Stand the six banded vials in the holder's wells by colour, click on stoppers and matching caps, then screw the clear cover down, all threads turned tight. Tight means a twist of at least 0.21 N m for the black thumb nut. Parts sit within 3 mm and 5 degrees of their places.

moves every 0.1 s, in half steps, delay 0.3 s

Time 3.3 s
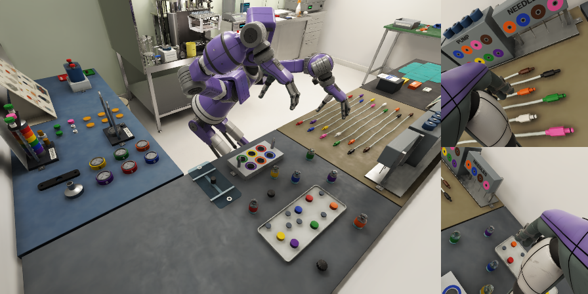C540 R550591421500600500587500450096t515488623i521606624m504606625r487607622e473589452 L631637476500600500413500550096t515512623i521394624m504394625r487393622e628611559

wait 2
Li501500500r500511501
Li502500500m501500500r500542494
Li502500500m502500500r502563467
Lr503549448
Lr502521457
Lr501502478
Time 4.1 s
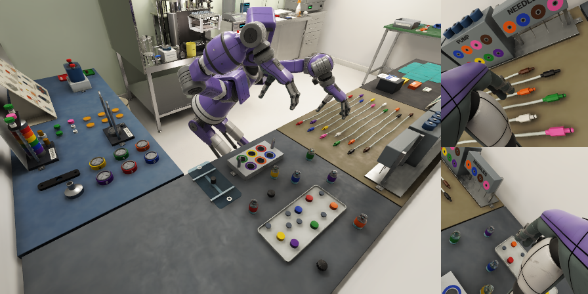C540 R550591421500600500587500450096t515488623i521606624m504606625r487607622e473589452 L631637476500600500413500550096t515512623i522395624m505394625r487425619e628611559

Lr500500492
hold
B501500498
B502500491
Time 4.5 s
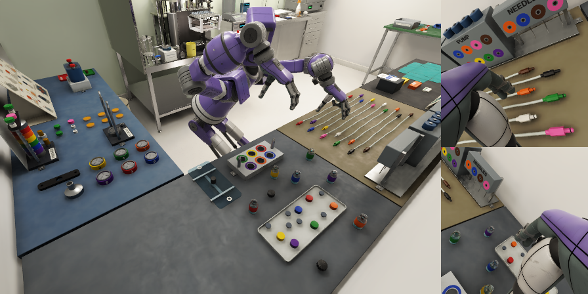C540 R550591421500600500587500450096t515488623i521606624m504606625r487607622e473589452 L631637476500600500413500550096t515512623i523394624m506394625r490460568e628611559

B504501482
B507501472
B510502463
B512502454
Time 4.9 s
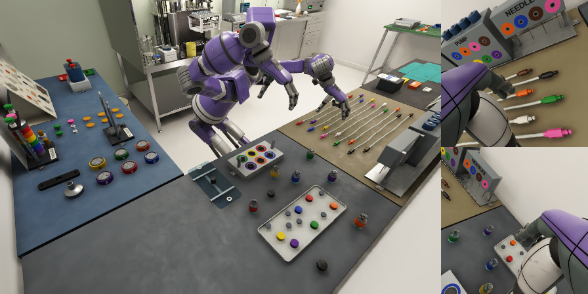C540 R548591420500600500586500449096t515488623i521606624m504606625r487607622e473589452 L630637474500600500414500551096t515512623i523394624m506394625r490460566e629611557

B513502446
B515502439
B517502433
B518502429
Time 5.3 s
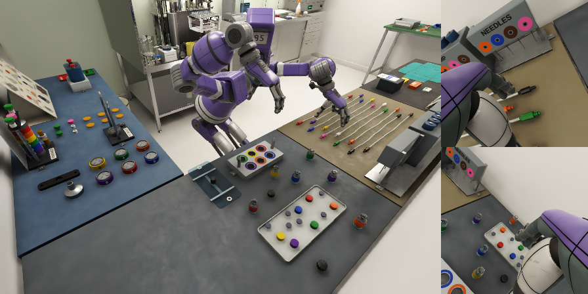C540 R536591415500600500579500439096t515488623i521606624m504606625r487607622e465589455 L624637459500600500420500561096t515512623i523394624m506394625r490460566e631611544

B519502425
B520503420
B521503417
B521502416
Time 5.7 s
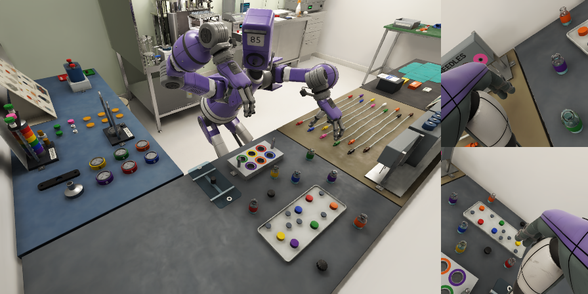C540 R509591411500600500564500423096t515488623i521606624m504606625r487607622e449589467 L605637434500600500436500577096t515512623i523394624m506394625r490460566e631611512

B521502415
B521502417
B521503418
B520503421
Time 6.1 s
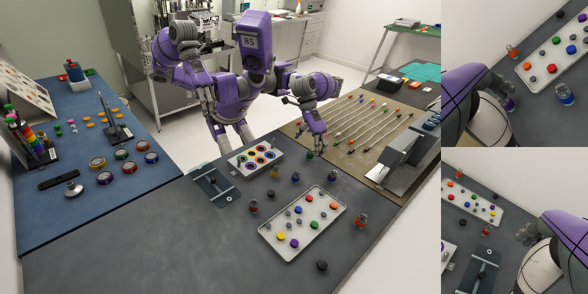C540 R484591412500600500546500411096t515488623i521606624m504606625r487607622e439589478 L583637414500600500454500589096t515512623i523394624m506394625r490460566e627611489

B519502424
B517502429
B516502435
B514502442
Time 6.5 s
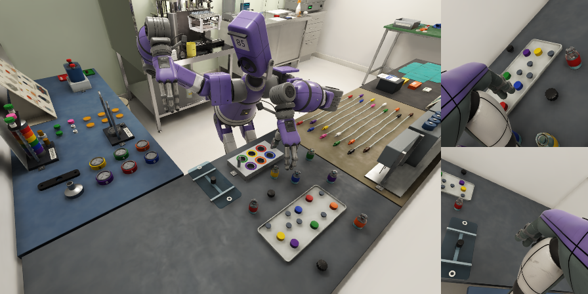C540 R458591420500600500523500403096t515488623i521606624m504606625r487607622e429589495 L554637398500600500477500597096t515512623i523394624m506394625r490460566e614611460

B513502450
B511502458
B509501466
B506501475
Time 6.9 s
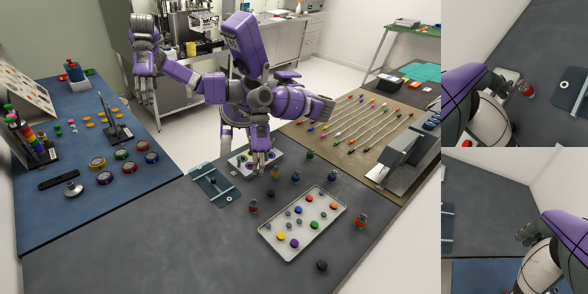C540 R439591430500600500505500400096t515488623i521606624m504606625r487607622e424589510 L529637391500600500495500600096t515512623i523394624m506394625r490460566e599611440

B504501484
hold
hold
hold
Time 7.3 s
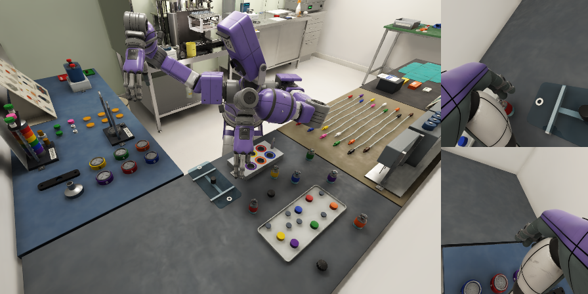C540 R430591436500600500496500400096t515488623i521606624m504606625r487607622e422589518 L516637389500600500504500600096t515512623i523394624m506394625r490460566e589611430

hold
hold
L512504481t500497501i500506501m500503500
L525510460500498500500t500492501i500511501m500508500
L539516437500496500500t500488501i501514501m500512500
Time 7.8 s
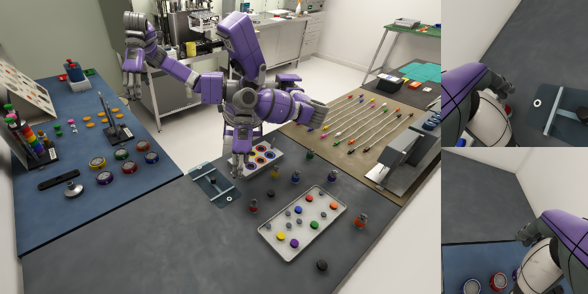C540 R430591437500600500495500400096t515488623i521606624m504606625r487607622e422589519 L516637389500600500505500600096t515512623i523394624m506394625r490460566e588611429

L549520419500496500500t500488500i501512500m500512500
L550522413500496500500t500488500i500511500m500512500
L549520417498496499500t500488500i500511500m500512500
L536514438497496501500t500493500i500504500m500511500
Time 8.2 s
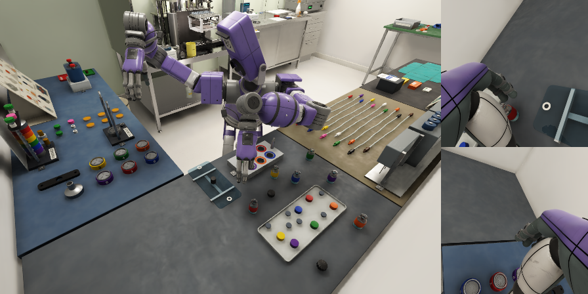C540 R430591437500600500495500400096t515488623i521606624m504606625r487607622e422589519 L521639382500600500503500600085t515504624i523406626m506402625r490460566e590613429

L526510458t500495500i500504500m500505500e503500499
L513504479t500496500m500503500
L504500495t500489499i499506499m500505499r500499499
Lt500499500i500501500m500501500r500499500
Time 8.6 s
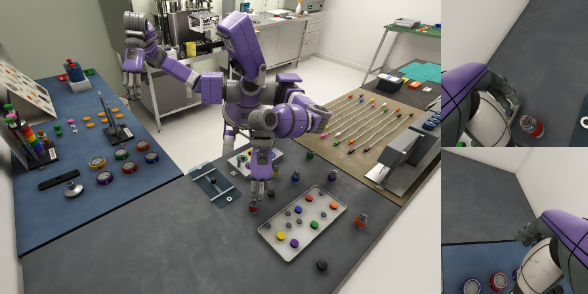C540 R430591436500600500495500400096t515488623i521606624m504606625r487607622e423589519 L531644364500600500500500600056t515490624i524419626m506419625r490460566e592616429

Lt500501500i500499500
L498504499t500499500i500502500m501502500
L494516498t500497500i500502500m500501500
L490532499501498498500t500491499i500504499m500504499r500500498
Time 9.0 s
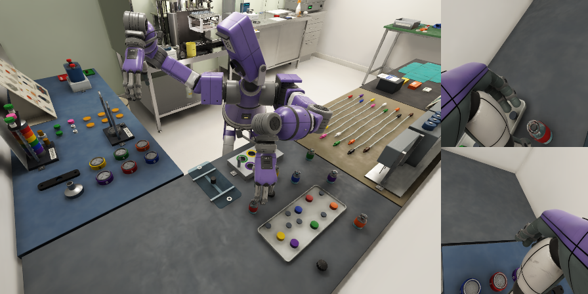C540 R430591437500600500495500400096t515488623i521606624m504606625r487607622e423589518 L532644362500600500500500600045t515483624i523423625m506422625r490459566e593616429

L489548501t499500500i501500500m500500501r500501500
L490554499t500494500i500503500m500504500r500500499
L496546499t500502501i500500501m500501501r500500501
L498534499t500496500i500502500m500503499
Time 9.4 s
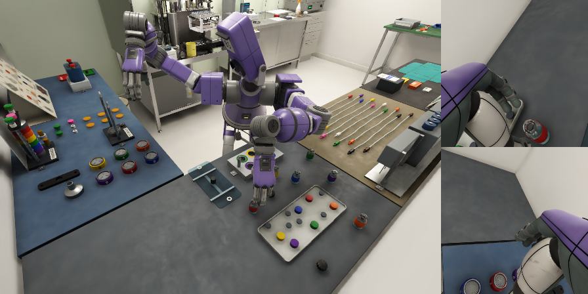C540 R430591437500600500495500400096t515488623i521606624m504606625r487607622e423589518 L531647362500600500499500600042t515481624i523424625m506423625r490459566e592617428

L499518502t500503500i500499500m501500500
L500506500t500502500m501500500
Li500499500m500499500
hold
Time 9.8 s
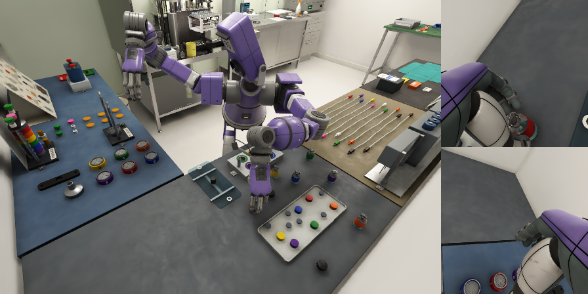C540 R430591437500600500495500400096t515488623i521606624m504606625r487607622e423589518 L530657362501600500499500600038t515479624i524426625m506425625r490460566e592622428

Lt500497500i500503500m499503500
Lt500492500i500508500m500509500
L500498500500498500500t500498500i500503500m500503500
L500498500500500500500t500494499i500503499m500502499r500500499
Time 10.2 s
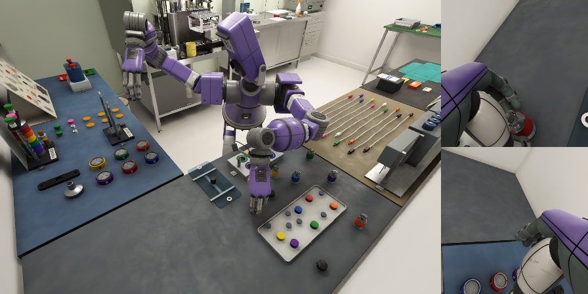C540 R430591437500600500495500400096t515488623i521606624m504606625r487607622e423589518 L530657362500600500499500600040t515480624i524425625m506425625r490459566e592623428

Lt500499500i500502500m500502500r500501500
Lt500497500i500504500m500504500
Lt500497501r500500501
Lt500501500i500504500m500499500
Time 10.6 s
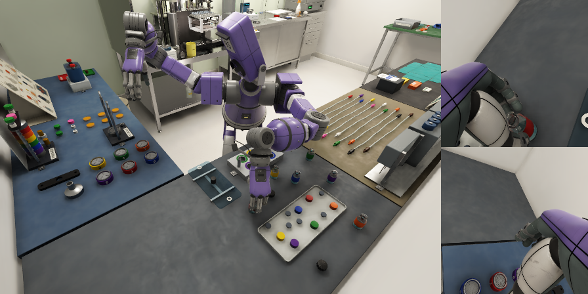C540 R430591437500600500495500400096t515488623i521606624m504606625r487607622e423589518 L530657362500600500499500600027t515474624i524431625m506431625r490460565e592623428

Lt500495498i500501499m500502499r500499499
L500498500t501488497i499503499m500506498r500500497
L501478503t501489497m500505498r500500497
L503456511500498500500t501489497i499504499m500506498r500500497
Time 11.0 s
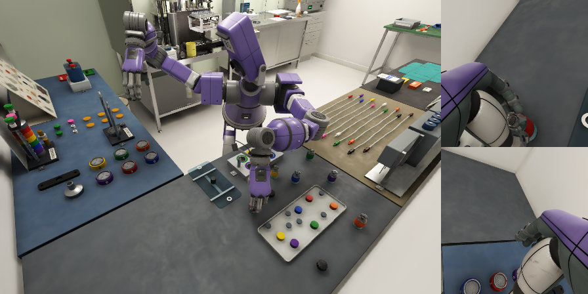C540 R430591437500600500495500400096t515488623i521606624m504606625r487607622e423589518 L530657362500600500499500600026t515474625i524434625m506432625r490460566e592623428

L508444540500488500500i499505499r500500497e517464507
L515448574500474500500i499506498r500500497
L521468599500464500500t501489497m499507498r500500497
L525492613502460501500t501487497i499507499m499508498r500499497e529480507
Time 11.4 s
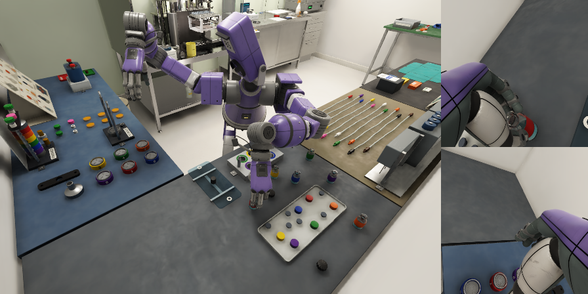C540 R430591436500600500495500400096t515488623i521606624m504606625r487607622e423589518 L530651364500600500498500600023t515471624i523434625m507433625r490460562e592621428

Re500502500 L527500620502456501500t501485496i499507499r500499497e529450515
L527502622502456501500t501483495m500508497e520422523
L527504622503456499500i499509498m500509497r500499498e512412529
L528504624503454499500t501483495e500408534
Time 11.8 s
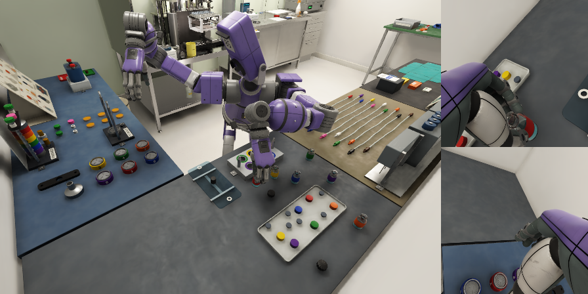C540 R430591436500600500495500400096t515488623i521606624m504606625r487607622e422589519 L535646385499600499472500596022t515472624i523435625m506434625r490459558e598615430

L529504622503454499500e490424531
L528504624503454499500e485436529
L525504613504458499500e483446526
L523502601504462499500e483458522
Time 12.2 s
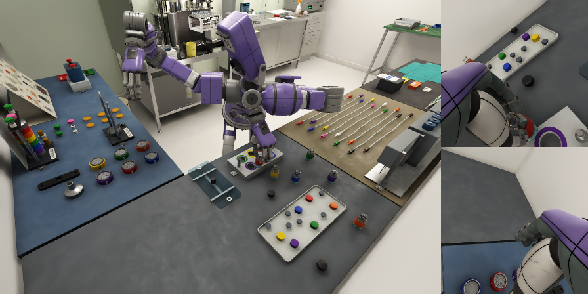C540 R430591437500600500495500400096t515488623i521606624m504606625r487607622e422589519 L540646411499600499443501582021t515471624i523435625m506434625r490458556e601598435

L517502579503470499500
L512502554503480499500
L506500527503490499500
L501500511t500486496i500507497m500508497r500499500
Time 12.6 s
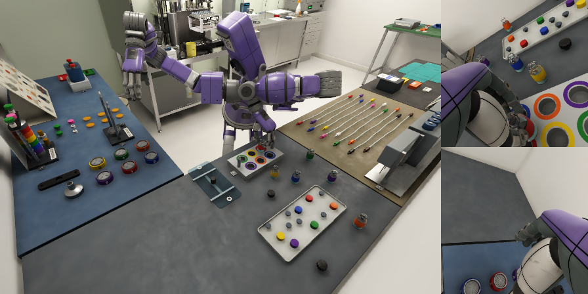C540 R430591437500600500495500400096t515488623i521606624m504606625r487607622e422589519 L545647433499600499422500563021t515471624i523435625m506434625r490458556e599587441

Lt499488497i500506498m500506498
hold
L500502500i499505499
L501512498t501488497
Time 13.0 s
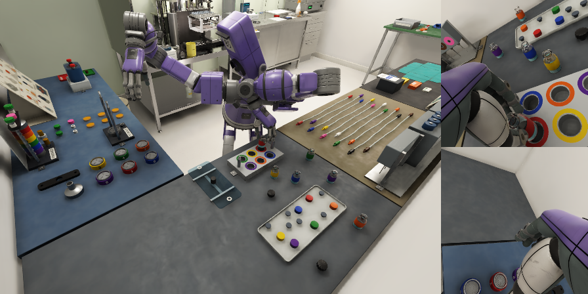C540 R430591437500600500495500400096t515488623i521606624m504606625r487607622e422589519 L547647438500600500418500557022t515472624i524435625m506434625r490457556e597585442

L500524494
L500528494
L499526497499498502500
L500526500
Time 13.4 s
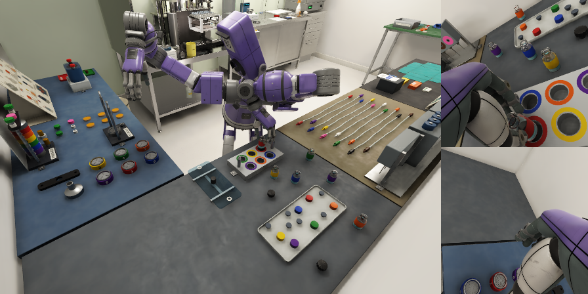C540 R430591437500600500495500400096t515488623i521606624m504606625r487607622e422589519 L547649438500600500418500558022t514472624i524435625m506434625r490457556e597585441

L500522500
L500514500
hold
Lt501486496i499506498m500508497
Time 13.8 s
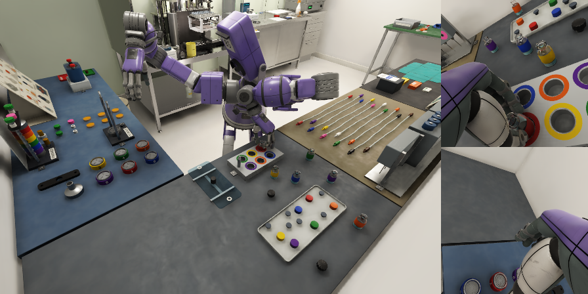C540 R430591437500600500495500400096t515488623i521606624m504606625r487607622e422589519 L546654437499600500418499557022t514472624i524435625m506434625r490457556e596588439

Lt501484496i499507498
L500500500t502482495i499508498m500509497
hold
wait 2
L500500500
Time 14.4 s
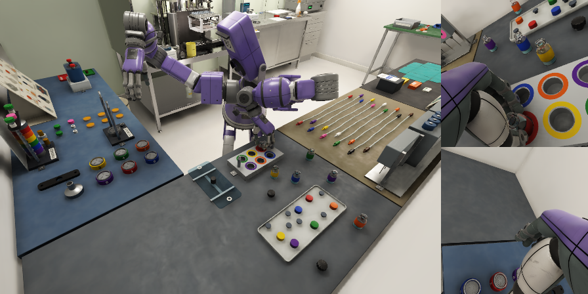C540 R430591437500600500495500400096t515488623i521606624m504606625r487607622e422589519 L546655437499600500418499557021t514471624i524436625m506434625r490457556e596589439

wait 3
Lt502484495
L500502500t501492498i499504499m500504498
L500504500500498500500t499500500i500499500m500499500
Lt500501500
L500504500t500501500i500498500m500498500
Lt500502500i500498500m500498500
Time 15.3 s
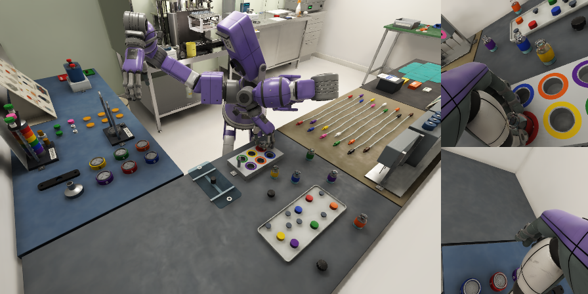C540 R430591437500600500495500400096t515488623i521606624m504606625r487607622e422589519 L546655437499600500418499557022t515472624i524435625m506434625r490457556e596589439

L500498500500502500500t500503500i500497500m500497500
L503476499t500509500i500491500m500492500r500502504
L506454494t500511500i500489500m500490500r500503506
L524442472499506502500r500502507
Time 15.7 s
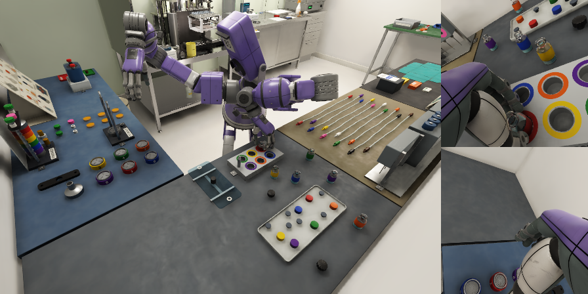C540 R430591437500600500495500400096t515488623i521606624m504606625r487607622e422589519 L546655437499600500417499556027t515474624i524432625m506431625r490457556e595589439

L542444446499514502500r500501505
L561466425500522500500r500500504
L572488411500526500500
L578502405500526500500
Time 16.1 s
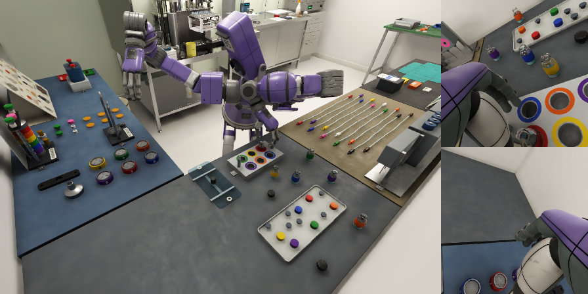C540 R429591437500600500495500400096t515488623i521606624m504606625r487607622e422589519 L549646433499600500419499559048t514485624i524422625m506421625r490460563e600586441

L577504407498526499500e586536527
L580504406498528499500e576536530
L578504405498528499500e568538530
L579506403498528499500e558536529
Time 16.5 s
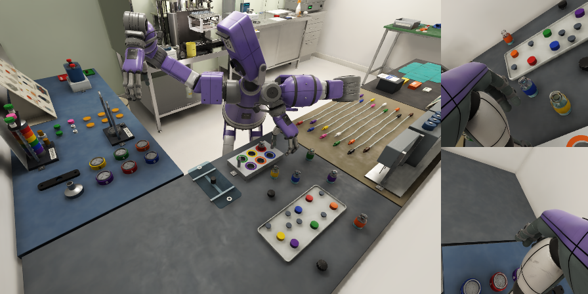C540 R430591437500600500495500400096t515488623i521606624m504606625r487607622e422589519 L564643415498600501431498573050t514486624i524421625m506420625r490460566e619593445

L576504406498528499500e547536523
L578502405498528499500e539548515
L576504404497526501500e529544509
L579506403497528501500e519532506
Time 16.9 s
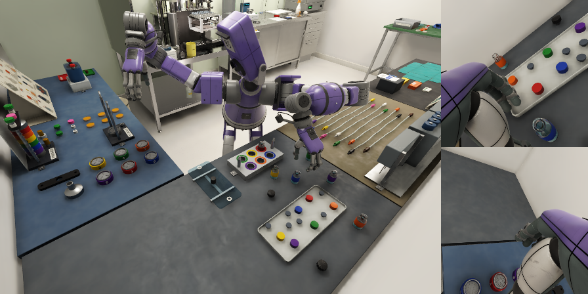C540 R430591437500600500495500400096t515488623i521606624m504606625r487607622e422589519 L581644395499600501447498585050t514486624i524421625m506420625r490460566e634600451

L576504404496528499500e508520500
L578504405496528499500e499518491
L576506404498528499500e487514481
L571502409497526501500
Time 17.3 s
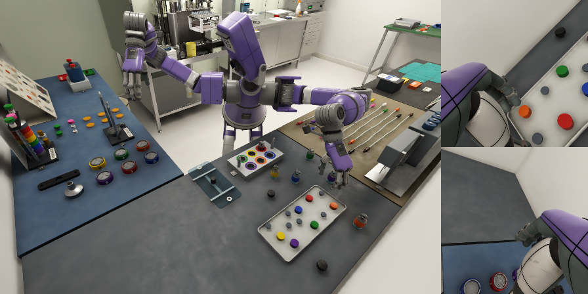C540 R430591437500600500495500400096t515488623i521606624m504606625r487607622e422589519 L597644376499600501465498594050t514486624i524421625m506420625r490460566e640608453

L561502421497522501500
L544504440498516499500
L528502458498512499500
L514500477
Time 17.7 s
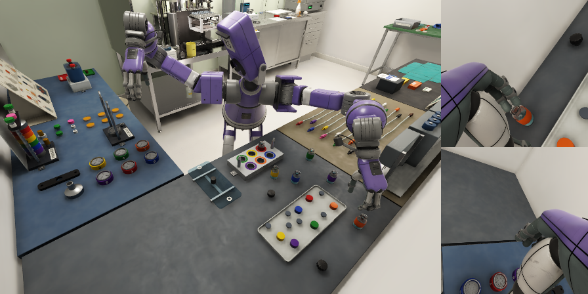C540 R430591437500600500495500400096t515488623i521606624m504606625r487607622e422589519 L613645357499600501484498599050t514486624i524421625m506420625r490460566e638611450

hold
hold
hold
L493514496498500499500t501497500i499503500m500503500
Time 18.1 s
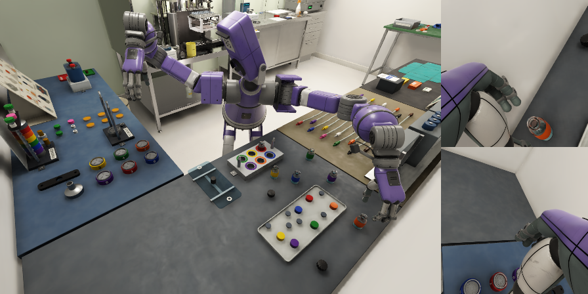C540 R430591437500600500495500400096t515488623i521606624m504606625r487607622e422589519 L619645349499600501491499600050t514486624i524421625m506420625r490460566e632612445

L485530493i499501500m500501500
L485544493498500499500t501491499i499504499m500504499r500500499
L489548494t500500501i500501500m500501500r500500501
L494544498t500494500i500504500m500504500r500500499
